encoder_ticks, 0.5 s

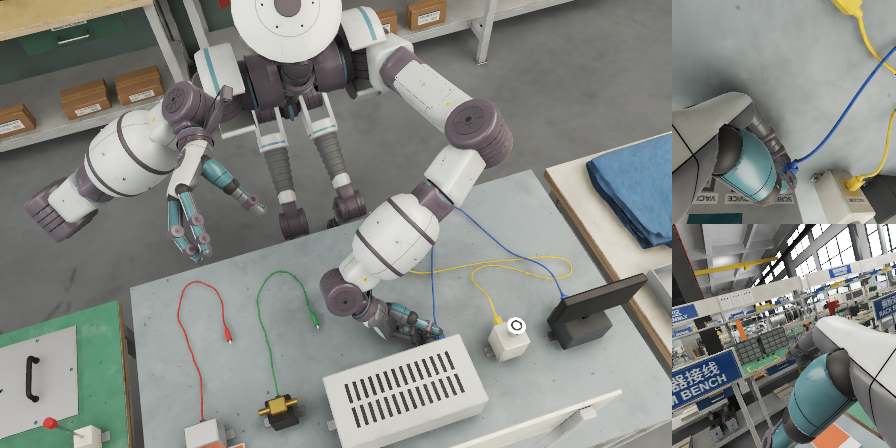R joints 128 60 -47 132 43 -96 112, 689 -239 483, 78 37 -50, 58 -73 37, 119, tips 21 -14 152, 30 130 154, 6 130 155. L joints 142 14 -119 93 68 -95 -47, 826 101 43, 58 80 -11, 5 10 99, 0, tips 22 -43 153, 24 -72 155, 9 -56 78. Torso joints 271. Camera 1209 -164 1214, -53 11 -84, 31 95 -8
3507,2725,1517,3549,2532,959,3327,119,21,-14,152,30,130,154,6,130,155,3662,2202,690,3102,2827,970,1516,0,22,-43,153,24,-72,155,9,-56,78,271

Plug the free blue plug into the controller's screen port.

3507,2725,1517,3549,2533,959,3327,119,21,-14,152,30,130,154,6,130,155,3660,2200,690,3094,2826,972,1511,0,24,-58,148,27,-57,149,9,-56,78,271
